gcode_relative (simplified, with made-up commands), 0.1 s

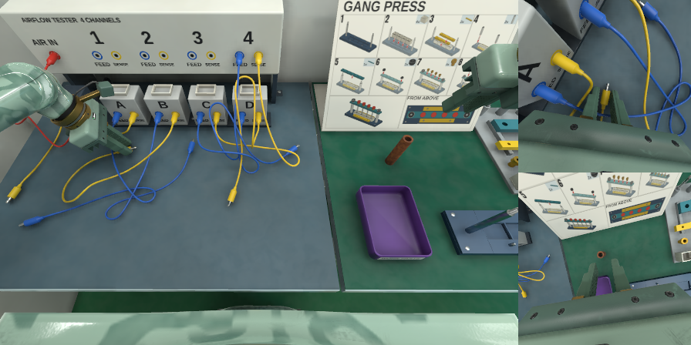R 466 -340 212, 35 0 -94, 0 -100 0, 26. L 523 334 18, 10 -33 -94, -95 -31 1, 20. Base. Head 0 59. Camera 154 0 507, 51 0 -86, 0 -100 0

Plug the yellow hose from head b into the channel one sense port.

T2 G91 G1 X-1.0 Y1.0 Z0.5
